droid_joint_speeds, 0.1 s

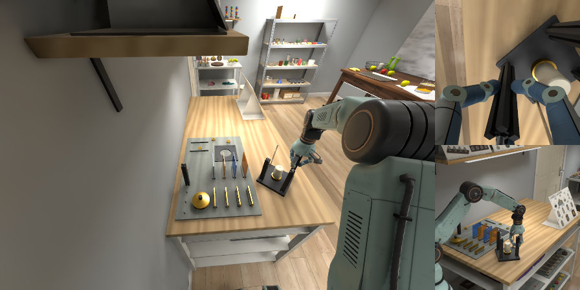R joints 22 29 86 2 56 -90, 501 -216 117, 2 -4 -100, 40 92 -3, 18, tips 0 -19 146, 14 6 146, -15 8 145. Torso joints 260. Base. Head -5 41. Camera 57 203 657, 75 -6 -66, -8 -100 0

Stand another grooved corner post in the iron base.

[0.02, 0.04, 0.02, 0.01, -0.06, -0.03, 0.98, 0.000, 0.000, 0.000, 0.000, 0.000, 0.000, 0.000, 0.000, 0.000, 0.000, 0.000, 0.000, 0.00, 0.00, 0.00]
